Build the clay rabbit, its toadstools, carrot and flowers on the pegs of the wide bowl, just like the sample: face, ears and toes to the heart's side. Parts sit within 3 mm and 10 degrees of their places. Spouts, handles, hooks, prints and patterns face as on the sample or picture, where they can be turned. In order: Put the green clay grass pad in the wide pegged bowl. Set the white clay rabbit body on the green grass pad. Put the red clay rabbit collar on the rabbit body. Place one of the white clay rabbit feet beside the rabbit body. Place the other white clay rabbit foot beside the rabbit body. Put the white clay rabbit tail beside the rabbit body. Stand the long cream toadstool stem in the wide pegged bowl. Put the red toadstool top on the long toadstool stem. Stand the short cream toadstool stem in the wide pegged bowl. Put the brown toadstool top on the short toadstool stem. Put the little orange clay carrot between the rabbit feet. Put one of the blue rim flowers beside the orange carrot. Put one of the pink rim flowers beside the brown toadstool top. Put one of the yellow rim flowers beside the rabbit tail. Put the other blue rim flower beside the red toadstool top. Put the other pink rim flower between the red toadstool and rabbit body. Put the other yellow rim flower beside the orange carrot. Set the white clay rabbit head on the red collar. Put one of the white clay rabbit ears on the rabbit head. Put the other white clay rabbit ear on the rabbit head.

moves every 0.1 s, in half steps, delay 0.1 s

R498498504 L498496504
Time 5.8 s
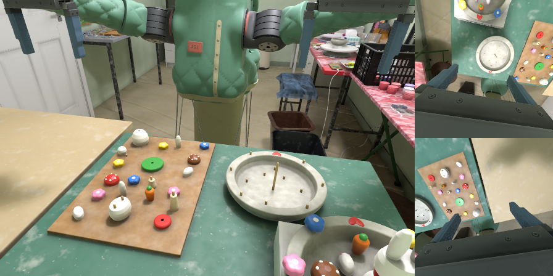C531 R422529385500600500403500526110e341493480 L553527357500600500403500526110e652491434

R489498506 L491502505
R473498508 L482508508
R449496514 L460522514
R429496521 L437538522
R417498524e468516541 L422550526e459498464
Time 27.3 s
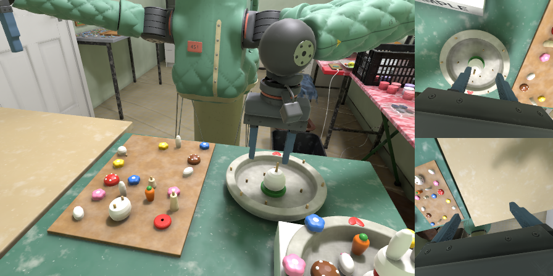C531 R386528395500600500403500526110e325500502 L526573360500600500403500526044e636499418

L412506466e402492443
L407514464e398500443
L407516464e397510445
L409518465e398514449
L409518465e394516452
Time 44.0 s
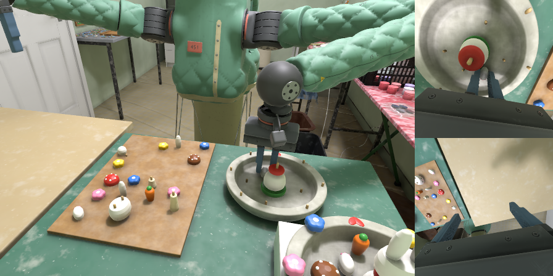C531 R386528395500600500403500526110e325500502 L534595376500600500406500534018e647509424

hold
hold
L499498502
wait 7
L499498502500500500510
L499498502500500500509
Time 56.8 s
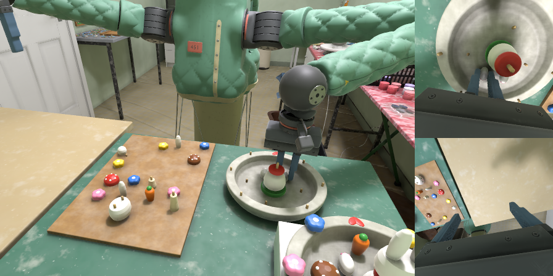C531 R386528394500600500403500526110e325500502 L545596373500600500405500532018e655512430

hold
hold
L499496502500500500510
L499496502500500500509
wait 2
L499494502
L498482504
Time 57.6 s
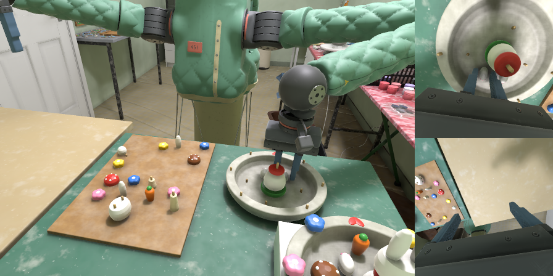C531 R386528395500600500403500526110e325500502 L545595373500600500405500532027e655512430

L493470506
L477460508500496500500
L453462513500492500500
L427476520500486500500e443474455
L408490525500482500500e426474444
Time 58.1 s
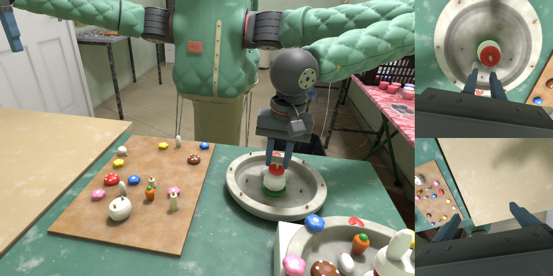C531 R386528395500600500403500526110e325500502 L535588376500600500404500526027e649508425

L398496527500478500500e415476439
L396498527500476500508e410482439
L396494527499476502500e409484443
L395494528499476502500e404484445
L398496527500476500500e400484448
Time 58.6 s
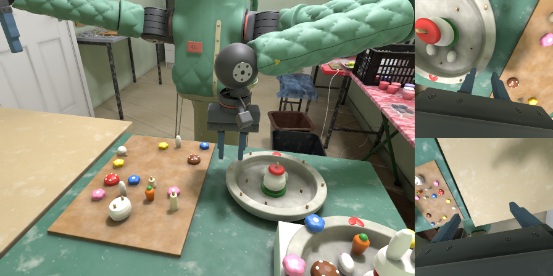C531 R386528394500600500403500526110e325500502 L507587382500600500400500505035e627501412

L398496527500476500500e400488453
L398496527499476502500e396490458
L399496526499476502500e395492461
L400496528501476503500e395494466
L399496530501476503500e394496469
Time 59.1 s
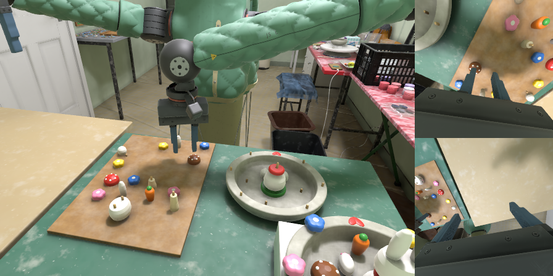C531 R386528395500600500403500526110e325500502 L479587389500600500402500482035e600496402

L401496526499476502500e392498473
L399496526500476500500e391500477
L398496527500476500500e389502480
L401496526499478502500e391504486
L413496523499484502500e407506490
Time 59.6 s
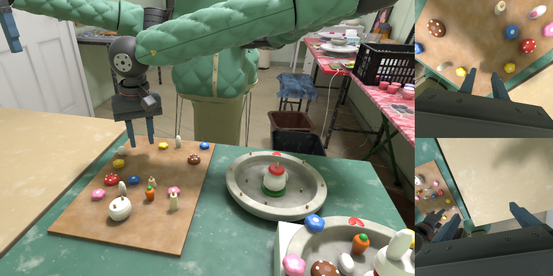C531 R386528395500600500403500526110e325499502 L452587396501600500408501461035e573493397

L431502519499488502500e423512492
L461512512e451518493
L484516507
hold
hold
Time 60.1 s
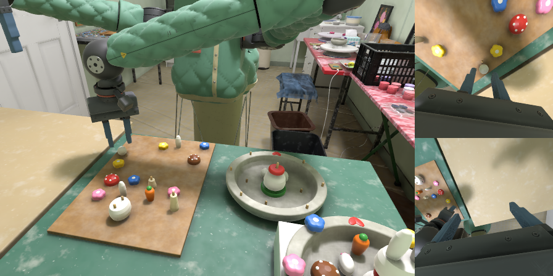C531 R386528395500600500403500526110e325499502 L441590399500600500410500456035e562494396

L502496501500498500500
hold
L501498503500500500500
hold
hold
L506496500
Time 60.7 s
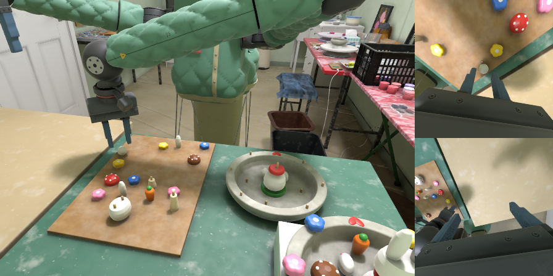C531 R386528395500600500403500526110e325499502 L441590399500600500410500456035e562494396

hold
L504498502
hold
hold
L502504501
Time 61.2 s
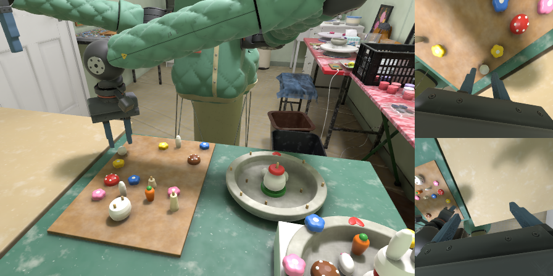C531 R386528395500600500403500526110e325499502 L442590399500600500410500456035e562494396

L502512501
L502518501
L502518501
L502516501
L502510501
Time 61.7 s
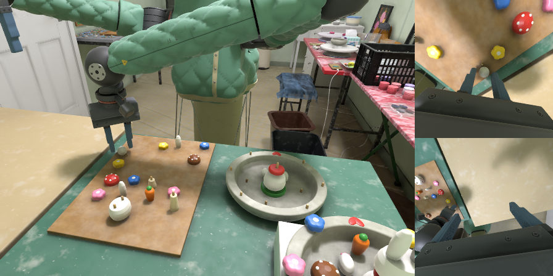C531 R386528395500600500403500526110e325499502 L442594399500600500410500456035e561497395

L504504502
hold
hold
L501496503500500500482
hold
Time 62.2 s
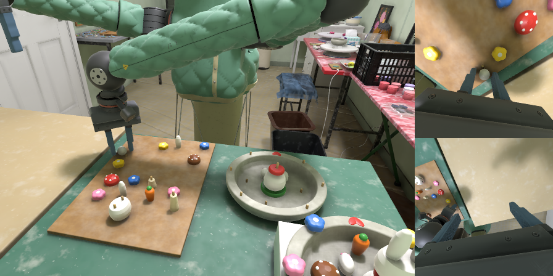C531 R386528395500600500403500526110e325499502 L442595399500600500410500456035e561498395

hold
L502498501
hold
hold
L502496501499500502493
L502484501499500502504
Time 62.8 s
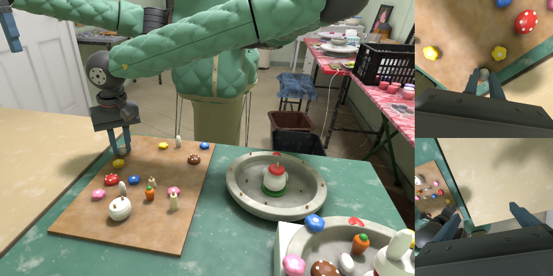C531 R386528395500600500403500526110e325499502 L442595399500600500410500456023e561498395

L507470499e499492502
L523466492500502500500
L542472483500508500500
L568482465500516500500
L591488453500524500500e581514503
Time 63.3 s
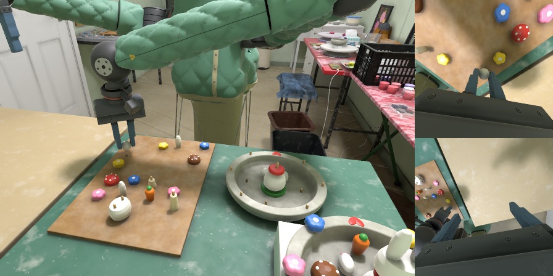C531 R386528395500600500403500526110e325499502 L450589394500600500408499461023e571495396

L600492450500530500500e584516506
L603492449501532498500e589520509
L600494452501532498500e582522510
L601494448500534500500e585524513
L604492447498534499500e584524517
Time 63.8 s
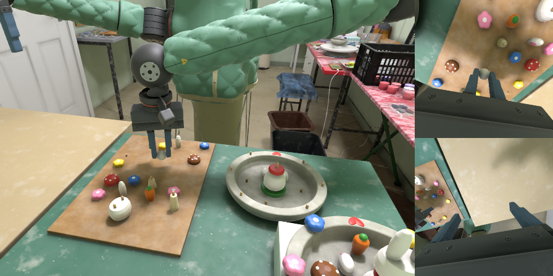C531 R386528395500600500403500526110e325499502 L477588380500600500400500490023e598498400

L603494449498532499500e579524519
L603494449500534500500e575524522
L600492450500534500500e573526523
L600492450500532500500e566522525
L604492447498532499500e563522526
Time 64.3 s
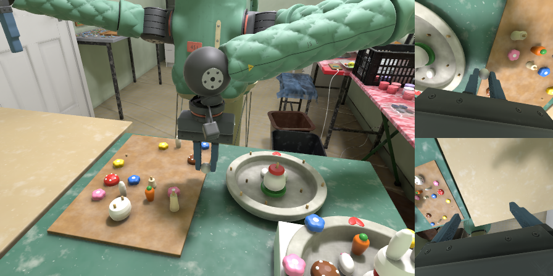C531 R386528395500600500403500526110e325500503 L504587366499600500402499521023e621503408

L601494448499534497500e557520525
L600494450501534498500e553524524
L585502457500526500500e540524519
L568514465498518499500e526524511
L541526480498512499500e512520503
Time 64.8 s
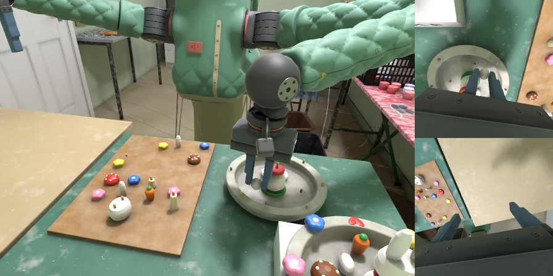C531 R386528395500600500403500526110e325500502 L528588354500600500411500546023e636508416

L518528492
L504518500500502500500
hold
hold
hold
hold
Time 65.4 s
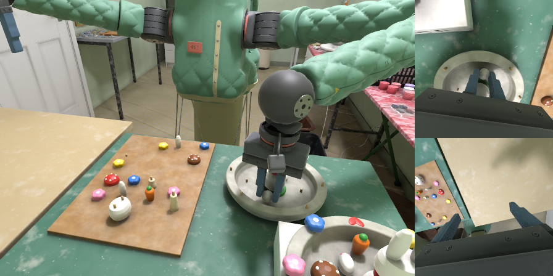C531 R386528395500600500403500526110e325500502 L530592352500600500412500548023e637510416

hold
L497496501
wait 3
L501498503
L501502503
L503504503
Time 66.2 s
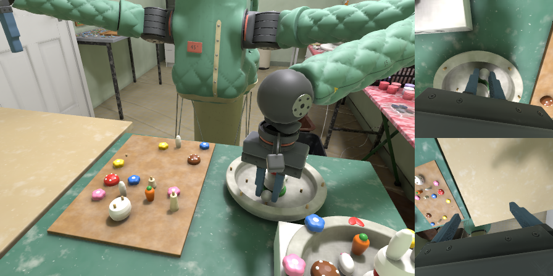C531 R386528395500600500403500526110e325500502 L530592352500600500412500548023e637510416

L501506503
L501506503
L498508504
L498510504
L499498502500500500500
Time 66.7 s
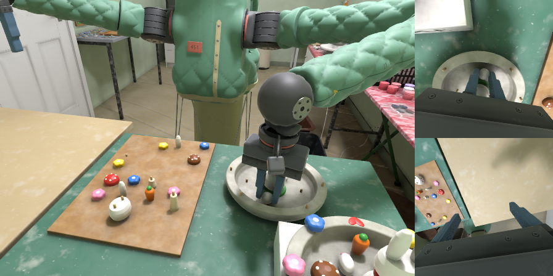C531 R386528395500600500403500526110e325500502 L530593352500600499412500548023e637510416

hold
hold
hold
hold
L498498504
hold
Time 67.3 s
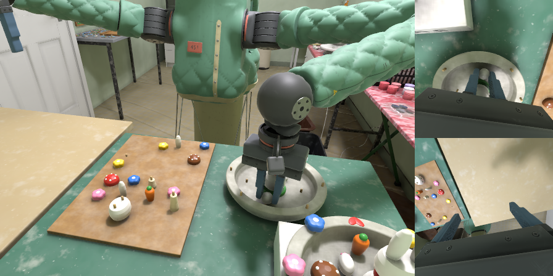C531 R386528395500600500403500526110e325500502 L530593352500600499412501548023e637510416

L498496504
L498494504
L498492504
L498492504
hold
L502494501
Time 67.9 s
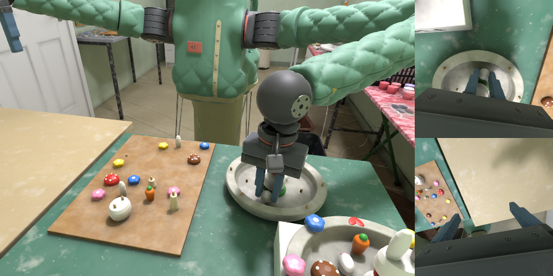C531 R386528395500600500403500526110e325500502 L530592353500600500412500548023e637510416

L502496501
hold
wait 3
L501500503
L501504503
L502506501
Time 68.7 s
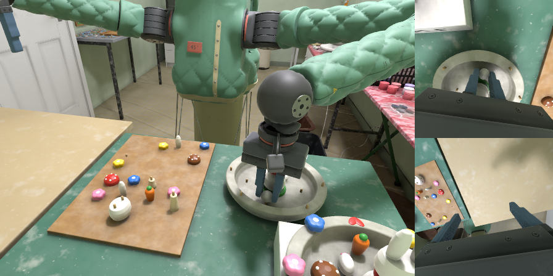C531 R386528395500600500403500526110e325500502 L530593353500600499412500548023e637511416

L500506500
L500510500
L500514500
L502498501
hold
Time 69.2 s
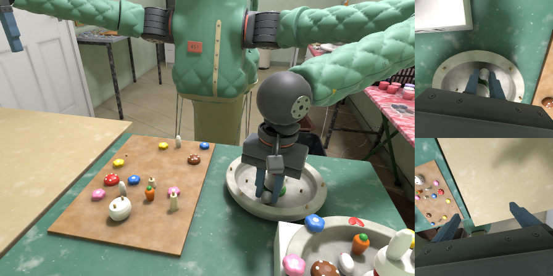C531 R386528395500600500403500526110e325500502 L530593353500600499412500548023e637511416

hold
hold
hold
hold
L499498502
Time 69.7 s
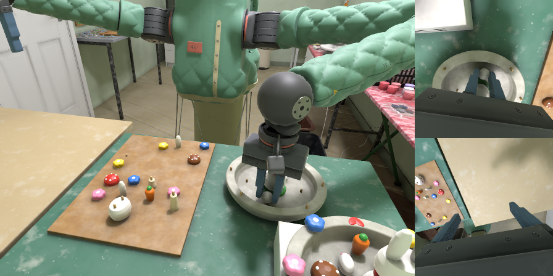C531 R386528395500600500403500526110e325500502 L530593353500600499412500548023e637511416

L499500502
L499502502
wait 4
L501502503
hold
L501500503502500501500
L499500502
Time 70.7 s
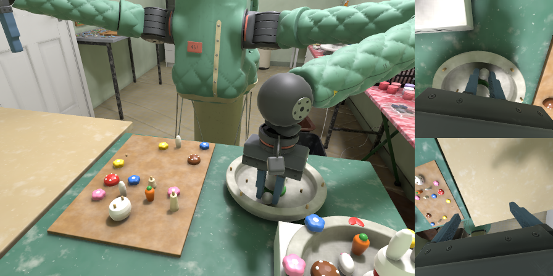C531 R386528395500600500403500526110e325500502 L530593352500600500412500548023e637511416

hold
L498500504
L501500503
L501502503
hold
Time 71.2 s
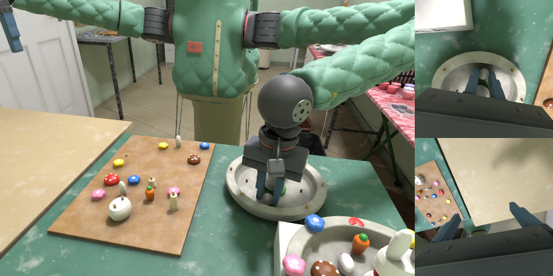C531 R386528395500600500403500526110e325500502 L530594352500600500412500548023e637512415

L499500502
L499500502498500499500
L501500503
L501500503
L501502503
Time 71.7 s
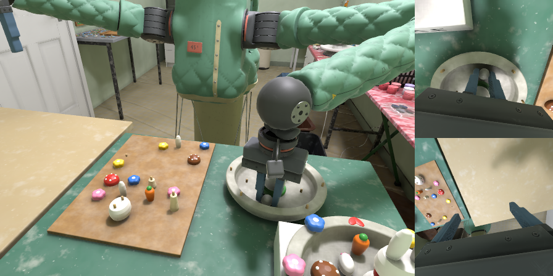C531 R386528395500600500403500526110e325500502 L530595352500600499412501548023e637512415

hold
L502504501
hold
hold
L502502501
hold
hold
L501498503
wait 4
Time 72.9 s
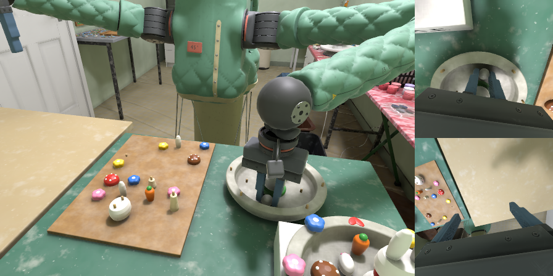C531 R386528395500600500403500526110e325500502 L530595352500600499412501548023e637512415

L502498501500500500510
L502498501500500500509
hold
L499496502
L499490502
L499478502502500501500
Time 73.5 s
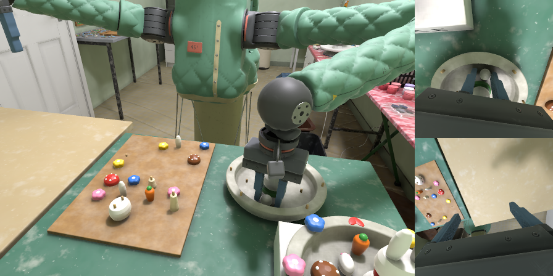C531 R386528395500600500403500526110e325500502 L531595352500600499412501548032e637512415

L492464503
L478454502500496500500
L455452499500492500494e456480475
L432460498500488500500e435478465
L411470496500486500500e417482455
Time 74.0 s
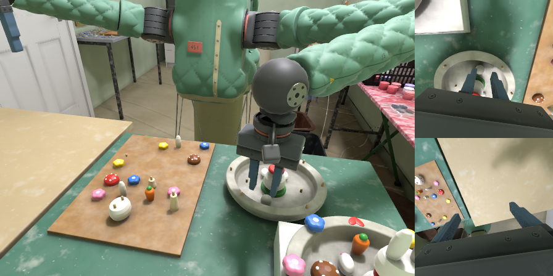C531 R386528395500600500403500526110e325500502 L524585352500600500410500544029e631507412

L403482495500484500500e409490452
L396486494500484500500e402490453
L396490494500484500500e399494456
L398490495499484502500e400500459
L406494496499484502500e406500466
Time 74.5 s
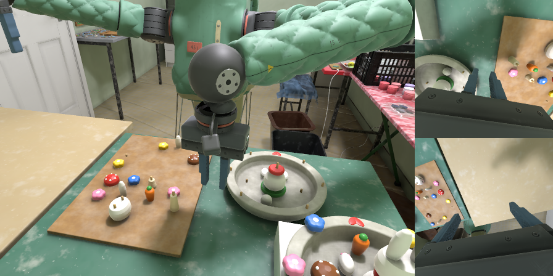C531 R386529394500600500403500526110e325500502 L497582350500600501405500530026e608503402

L427500498499488502500
L457510500
L483512499500498500500
L496506500
hold
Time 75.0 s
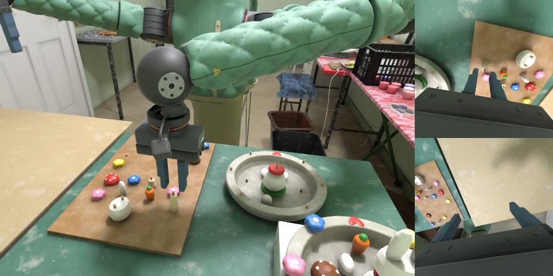C531 R386528395500600500403500526110e325500502 L482584349500600501403500523026e597503398

hold
hold
hold
L504498502
L506498500
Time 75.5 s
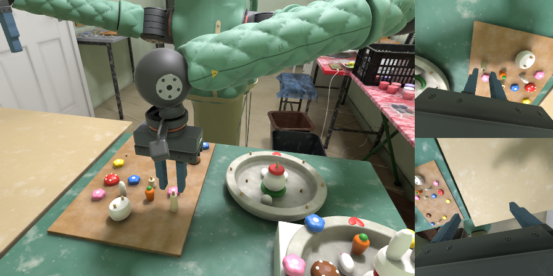C531 R386528395500600500403500526110e325500503 L482584349500600500403500524026e597503398

hold
hold
hold
L501508503
L499522502
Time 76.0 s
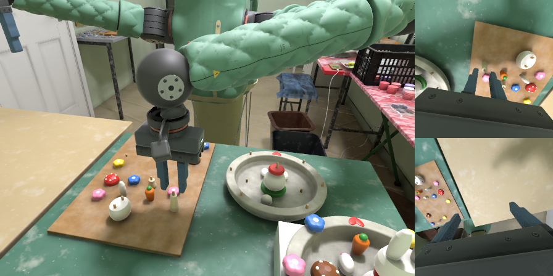C531 R386528395500600500403500526110e325500503 L483584349500600500403500524026e597504398

L500530500
L500532500
L501526503
L501516503
L504506502e487508495
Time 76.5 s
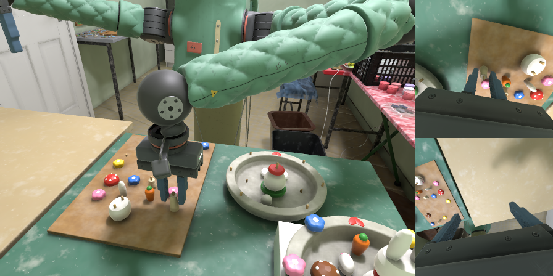C531 R386528395500600500403500526110e325500502 L482592349500600501403500524026e596508397

L504502502
hold
L501498503497500501483
hold
L502496501500500500500
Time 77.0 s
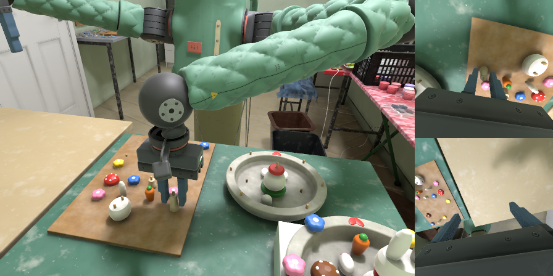C531 R386528395500600500403500526110e325500503 L482593349500600499403500524016e597507397

hold
L502496501
L502484501
L504470502
L511454505
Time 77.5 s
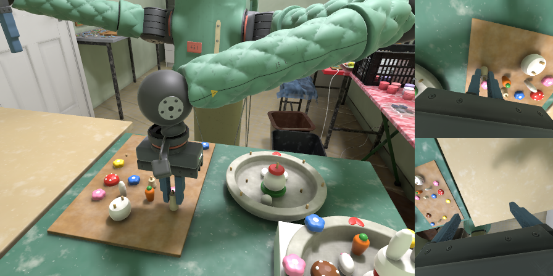C531 R386528395500600500403500526110e325500503 L482590349500600500403500524015e597506398

L524448505
L548456509e533486514
L572472514e553492519
L590476517e569498526
L600476519
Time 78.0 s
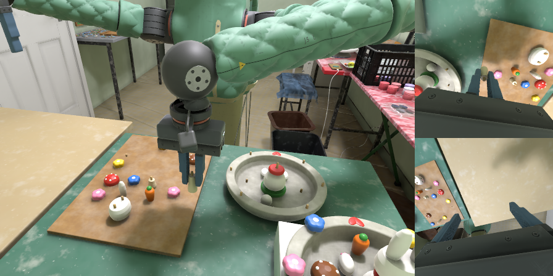C531 R386528395500600500403500526110e325500502 L496580352500600500403500524015e611502404

L606472520
L604474521e581504540
L606474522e579504543
L606474522e575510544
L604474521e575512548
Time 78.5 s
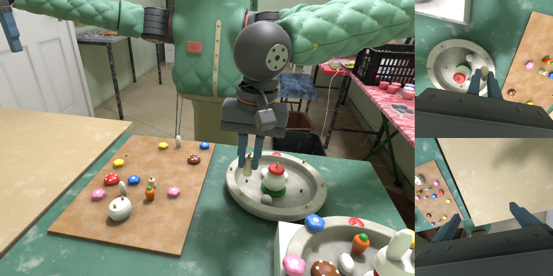C531 R386528395500600500403500526110e325500503 L525574357500600500403500524015e636502417

L603474518e571514549
L596478518e562518545
L579488517e549516538
L562514512e533520524
L544540509e521524513
